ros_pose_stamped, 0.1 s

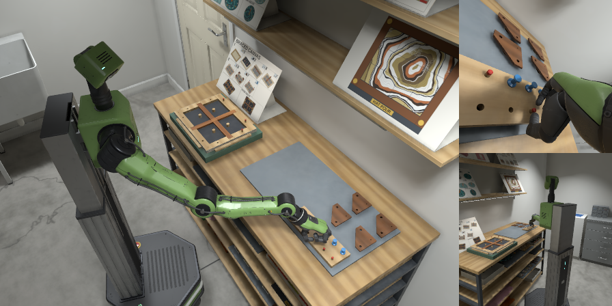R 706 -425 29, 2 -27 -96, 97 -21 8, 8, tips 18 30 106, 18 64 108, 6 43 74, -10 40 66. Base. Camera 283 -1159 1294, 12 71 -70, 97 -22 -6
pose: {position: {x: 0.7061, y: -0.4245, z: 0.0291}, orientation: {x: 0.775, y: 0.617, z: -0.078, w: 0.111}}
gripper: {position: 0.0082}
thumb: {thumb_x: 0.0177, thumb_y: 0.0304, thumb_z: 0.1061}
index: {index_x: 0.0176, index_y: 0.0640, index_z: 0.1076}
middle: {middle_x: 0.0059, middle_y: 0.0433, middle_z: 0.0736}
ring: {ring_x: -0.0099, ring_y: 0.0401, ring_z: 0.0658}
base: {forward: 0.0000, left: 0.0000, turn_left: 0.000}

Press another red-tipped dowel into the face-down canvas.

pose: {position: {x: 0.7061, y: -0.4233, z: 0.0248}, orientation: {x: 0.773, y: 0.620, z: -0.077, w: 0.111}}
gripper: {position: 0.0085}
thumb: {thumb_x: 0.0182, thumb_y: 0.0295, thumb_z: 0.1064}
index: {index_x: 0.0176, index_y: 0.0634, index_z: 0.1074}
middle: {middle_x: 0.0058, middle_y: 0.0435, middle_z: 0.0740}
ring: {ring_x: -0.0099, ring_y: 0.0401, ring_z: 0.0659}
